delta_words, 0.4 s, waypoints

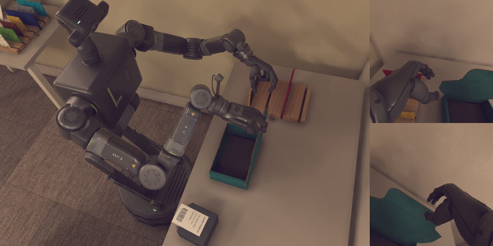R 127 872 537, 39 91 -15, 85 -42 -32, 27, tips 15 26 124, 24 68 125, 6 67 125, -10 40 66, -21 39 59. L 189 946 760, -1 71 -71, -100 0 2, 42, tips 15 -18 125, 23 -75 126, 7 -76 125, -10 -40 66, -21 -40 60. Base. Camera 1174, -10 83 55, 99 12 0

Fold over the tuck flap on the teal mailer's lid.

R left 1 near 1 close 1t500501500i500500500m500500499r500500500l500500500 L left 1 up 1 near 2 tipaway 0 open 1t500500500i500500500m500500500l499500500 B500500500
